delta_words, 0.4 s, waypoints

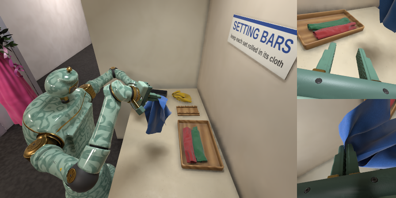R 21 381 555, 75 47 46, -45 88 -16, 2. L -9 603 787, 63 35 -69, -74 -1 -67, 40. Base. Camera 786, -3 57 82, 100 5 0

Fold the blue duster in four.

R right 0 tipaway 0 close 2 L right 0 B499500500
